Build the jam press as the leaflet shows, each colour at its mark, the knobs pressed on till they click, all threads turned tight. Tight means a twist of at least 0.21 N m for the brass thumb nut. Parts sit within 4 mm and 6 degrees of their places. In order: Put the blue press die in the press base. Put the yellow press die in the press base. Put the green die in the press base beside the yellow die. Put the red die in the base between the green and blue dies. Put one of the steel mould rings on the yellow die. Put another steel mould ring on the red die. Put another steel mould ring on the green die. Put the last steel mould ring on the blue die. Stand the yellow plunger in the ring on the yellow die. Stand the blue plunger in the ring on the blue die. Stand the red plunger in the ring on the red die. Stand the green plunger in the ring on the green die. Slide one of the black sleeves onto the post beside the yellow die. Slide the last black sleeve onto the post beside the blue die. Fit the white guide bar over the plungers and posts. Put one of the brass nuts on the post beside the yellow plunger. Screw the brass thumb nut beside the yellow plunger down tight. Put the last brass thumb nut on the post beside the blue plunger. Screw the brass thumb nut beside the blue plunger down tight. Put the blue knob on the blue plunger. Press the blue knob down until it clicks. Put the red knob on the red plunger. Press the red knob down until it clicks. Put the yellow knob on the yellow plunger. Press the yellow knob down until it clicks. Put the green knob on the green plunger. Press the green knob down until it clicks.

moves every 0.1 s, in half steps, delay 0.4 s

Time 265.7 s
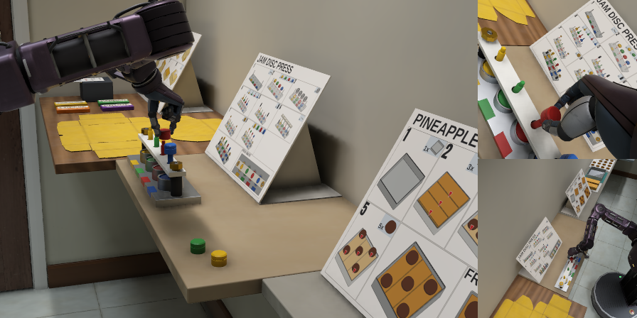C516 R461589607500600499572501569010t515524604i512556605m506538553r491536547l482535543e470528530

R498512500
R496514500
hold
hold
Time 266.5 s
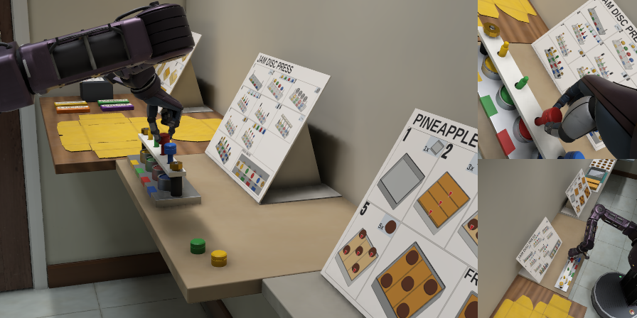C516 R461592607500600499572501569010t511524604i513555605m506538553r491536547l482535543e471529530

R498498500t501500500i498499500
R498496500t501498500i498502500
R498496500t501497500i499504500
R496490500t500491500i499509500m500499502r500500501l500499501
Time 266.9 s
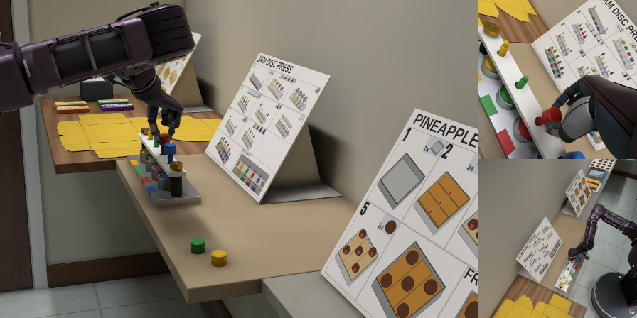C516 R461592607500600499572501569010t510524604i516555605m506538553r491536547l482535543e471529530

R494478498t501491500i499509500m500500505r500497503l500498504
R490472492500500498500t501494500i500505500m500500505r500498505l500499503
R482476486t501499500i500501500m500500505r500499503l501498503
R478486480m499500504r500500502l501499504e496482492
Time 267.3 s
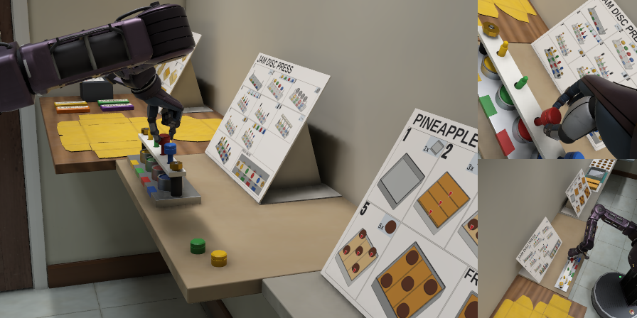C516 R461592607500600499572501569015t511521604i513558605m506538553r491536547l482535543e471529530

R476496480m499500504r500500502e496480492
R482506484e496484496
R488514492r500500502e496492502
R494520498r500500502e498498504
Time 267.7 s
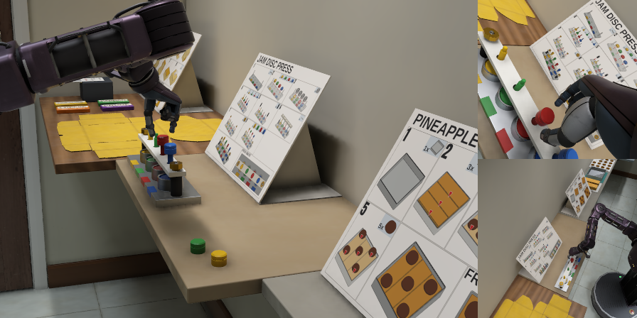C516 R460587605500600500572500569026t512513604i513566605m506537558r492534551l482533546e470527529

R498524500l500500501e500506506
R498526498
R498524498498500502500r500500501
R498522498
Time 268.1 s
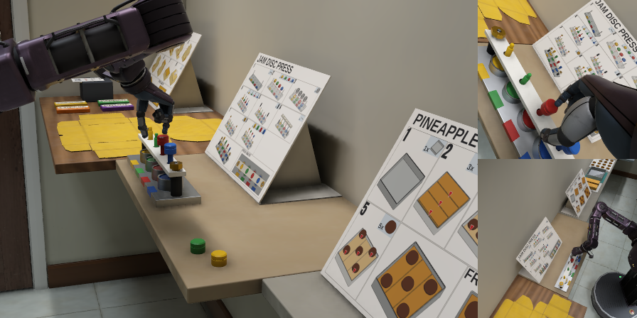C516 R456588602501600500572500569025t512514604i513565605m505537562r492534554l482532549e470524528

Ri500497500
hold
R500520500i501497501
R500514498
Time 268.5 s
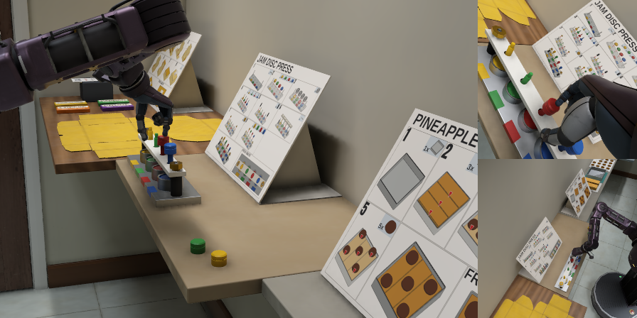C516 R456589602502600502572497569026t512514604i512567605m505537562r492534555l482532550e470524529

R498504498i501497501
R498496500i501496501
R498484500
R498474500
R500468494i500500499
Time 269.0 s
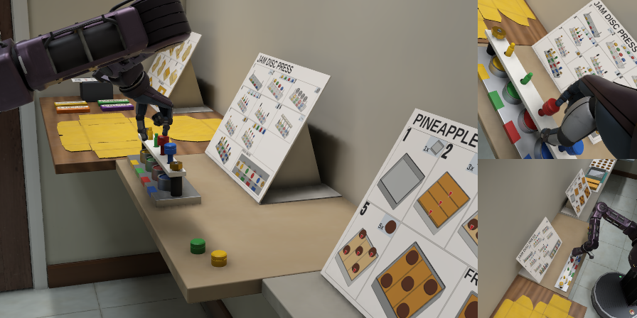C516 R456589602502600502572497569026t512514604i512566605m505537562r492534556l482532550e470524529

R506474478i499502499
R514484456500502500500
R527490428500504500500e513500422
R535494408e513506400
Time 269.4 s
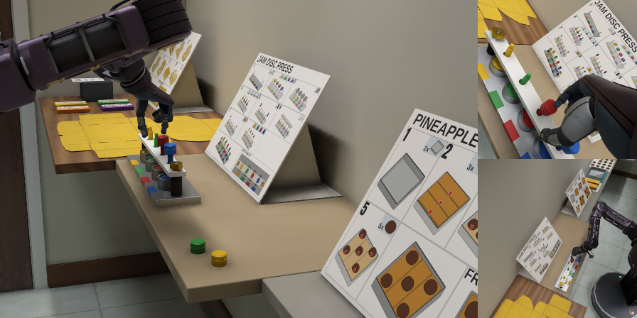C516 R456587602500600500572500569024t512514604i513563606m505537562r492534556l482532550e469523528

R539496394498504500500
R539498390498506500500
R541498390498506500500
R543498390500506500500
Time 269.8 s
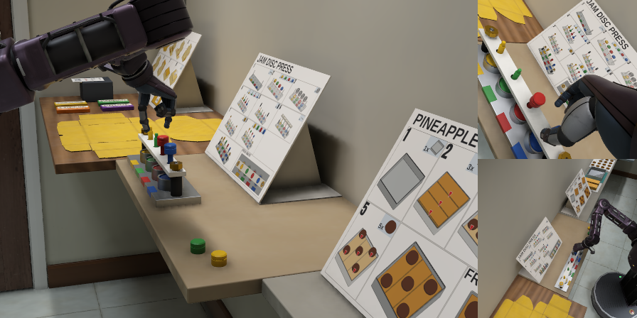C516 R459583595500600500573500568025t512514604i513565605m505537562r492534556l482532550e471522519

R543498390
R541500388498506500500
R541500390
R541500392498506500500
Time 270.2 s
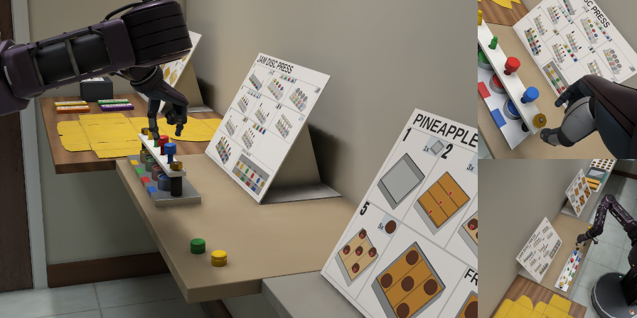C516 R467582574500600500575500566025t512514604i512565605m505537562r492534556l482532550e472527495

R543500390
R543500390498506498500e429574417
R543504388498506498500e421552421
R543510388498506500500e419528429
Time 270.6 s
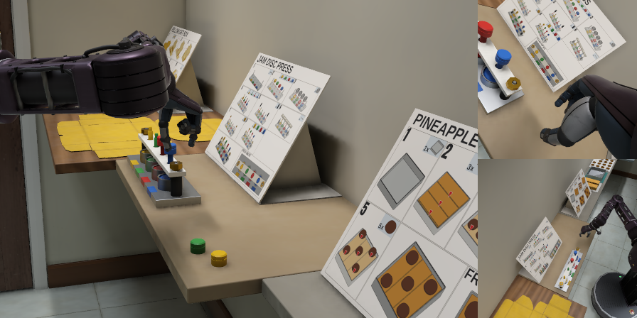C516 R476582552500600500577500564025t512514604i512565605m505537562r492534556l482532550e465542470

R541520394498506500500e421510437
R541534402e425492443
R535552414498506498500
R529566430
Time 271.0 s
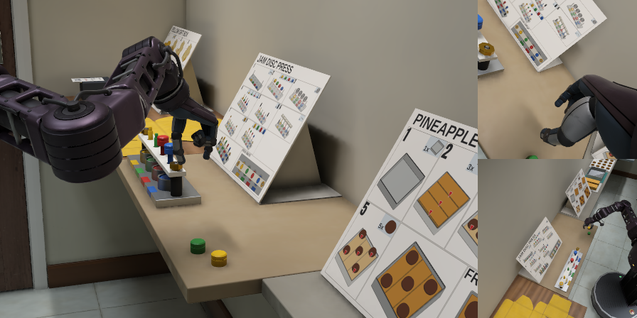C516 R484583531500600500579500561025t512514604i512565605m505537562r492534556l482532550e452557453

R518576452500504500500
R512580470500504500500e476512490
R506566486500504500500e488512496
R502546496
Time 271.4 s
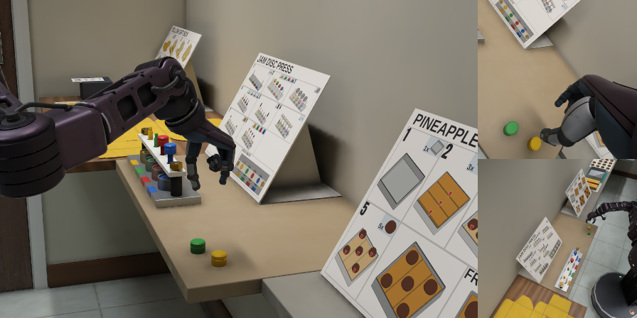C516 R492589511500600500581500559025t512514604i512565605m505537562r492534556l482532550e438557442

R500526500
hold
hold
hold
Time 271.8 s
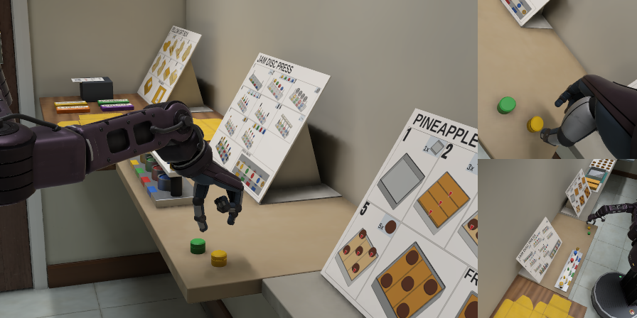C516 R495603504500600500583500556025t512514604i512565605m505537562r492534556l482532550e432559440

hold
hold
R500498504
hold
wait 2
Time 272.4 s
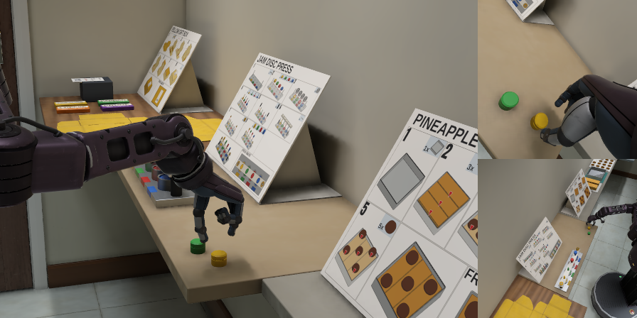C516 R495607504500600500583500556025t512514604i512565605m505537562r492534556l482532550e432559440

R500510502
R502522502
R502534502
R502538502
R500536502
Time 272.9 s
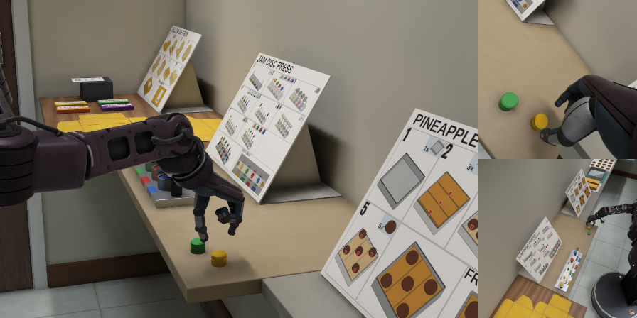C516 R495606504500600500583500556025t512514604i512565605m505537562r492534556l482532550e432559440

R500528502
hold
R498504502
R498500502
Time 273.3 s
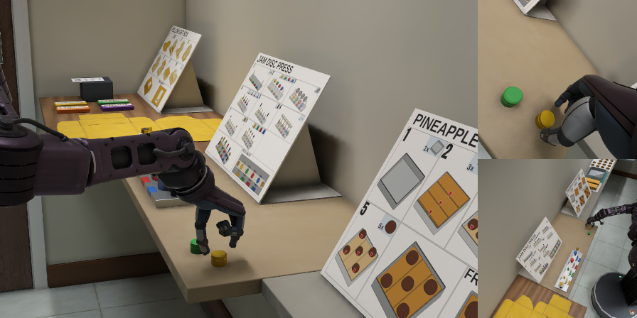C516 R496613504500600500583500556025t512514604i512565605m505537562r492534556l482532550e433559440

hold
hold
Rt500505500i500496500
hold
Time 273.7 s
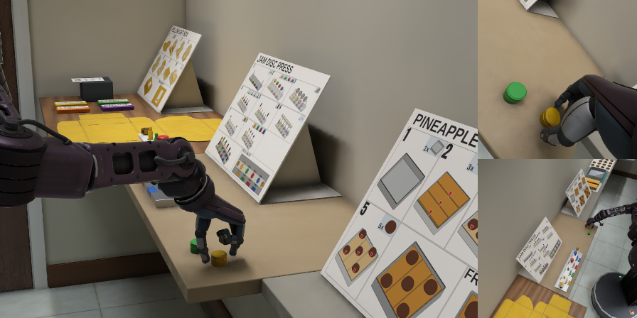C516 R496616504500600500583500556025t512514604i512565605m505537562r492534556l482532550e434559441

R498500502t500505500i500496500
Rt500504500i500496500
Rt500504500i500496500
Ri500496500
Rt500504500i500496500
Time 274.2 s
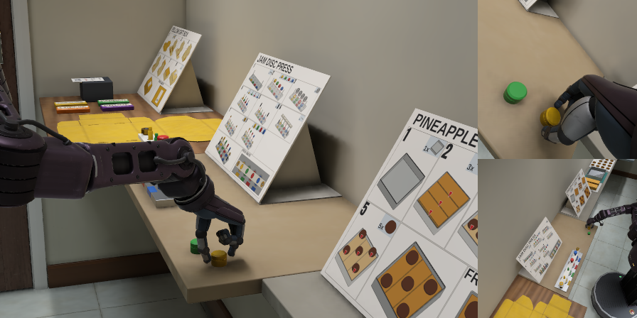C516 R496616504500600500583500556019t512518604i513562605m505537562r492534556l482532550e434560441

Rt500504500i500496500
Rt500504499i500496499
Rt501513496i502486496m500500498r500500498l500501498
Rt502522492i503477492m500500497l501500498
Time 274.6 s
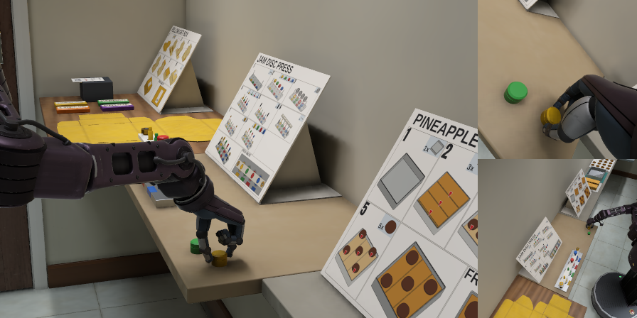C516 R495616504500600500583500556014t512521604i513558605m505537562r492534556l482532550e434560440

Rt503525490i504475490r500500497l501500498
R500490502t503525490i505475490m500500497l501500498
R500474502r500500498e496502498
R500448506m500500497r500500498l500500498e496502498
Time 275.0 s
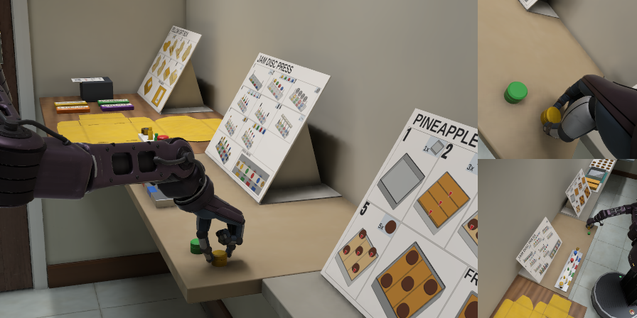C516 R495616504500600500583500556011t513523604i513557605m505537561r492534555l482533549e434560440

R496420512r500500498l500500498e500498500
R492404522t502524491m500500498r500500498e510490504
R488398536m500500498r500500498l500501498e522484508
R482408556e540484520
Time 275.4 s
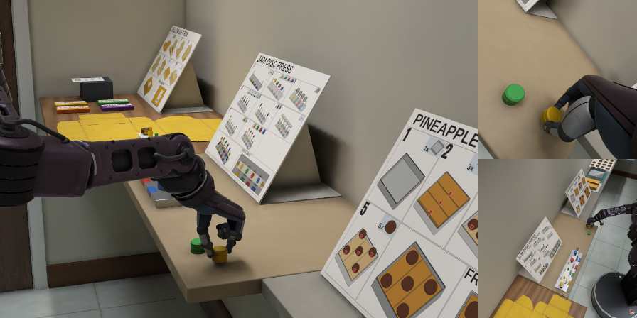C516 R496613504500600500583500556010t513524604i512556605m505537558r492534552l483533547e433559440

R477422572m500500498r500501498e554476530
R471440588e564464539
R465458602e572458547
R461474614
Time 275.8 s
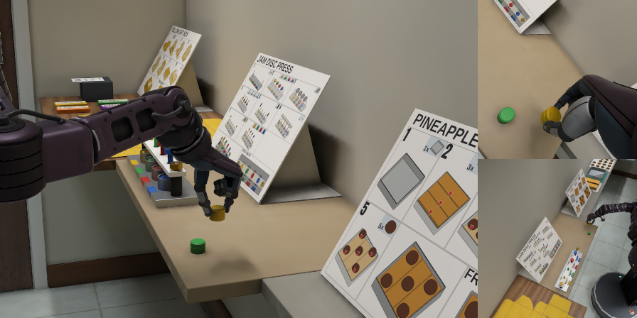C516 R494595509500600500583500556010t513524604i512556605m505537555r492533549l482533545e435558441

R459486620t501525490m500501499r500501499l500501499
R459494620
R459498620
R459500620
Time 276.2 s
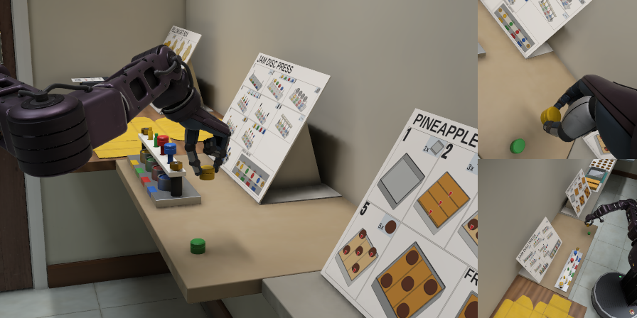C516 R488584526500600500583500556010t513524604i512556605m505537553r492534548l482534544e446552448

R459500620e561454619
R459500618e547430622
R461498616e531416626
R459500616e515416634
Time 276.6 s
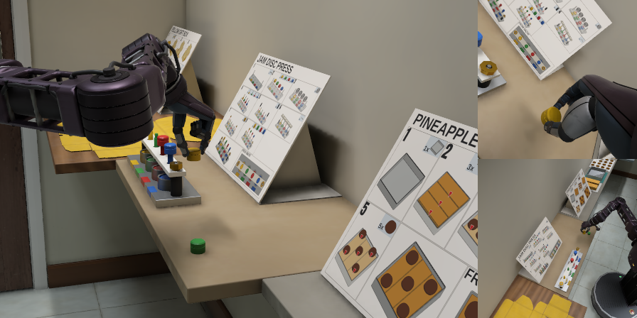C516 R481583548500600499583500556010t512524604i512556605m505538552r492535547l482535543e463547465

R459498618e499416638
R459498616e485422634
R459498616e477444632
R457500616e473468628
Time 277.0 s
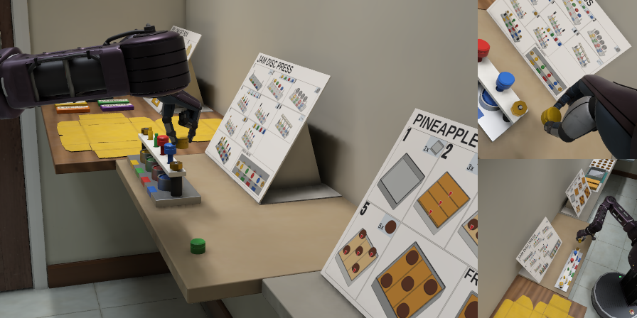C516 R473583571500600499583500556010t512524604i512556605m505538552r492535547l482535543e473536489

R457500616e467486622
R457500616e455482618
R457500616e449486612
R457502616e447500608
